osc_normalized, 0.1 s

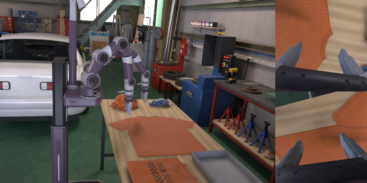R 338 -94 1014, 0 0 -100, 0 100 0, 94. L 528 222 999, 0 0 -100, 0 100 0, 94. Base. Camera 22 -1828 1654, 21 94 -27, 98 -19 7

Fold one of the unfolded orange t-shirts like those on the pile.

[0.000, 0.000, 0.000, 0.000, 0.000, 0.000, -1.00, 0.000, 0.000, 0.000, 0.000, 0.000, 0.000, -1.00, 0.041, -0.123, 0.010]
